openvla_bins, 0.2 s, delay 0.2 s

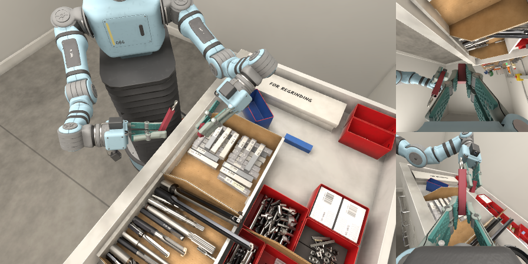R -111 0 715, 96 -6 26, 25 52 -82, 15. L 18 -14 697, -67 72 17, 55 63 -55, 15. Camera 839, -1 -54 -84

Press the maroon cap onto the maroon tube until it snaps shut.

128 128 128 128 128 128 0 120 97 117 103 139 148 1
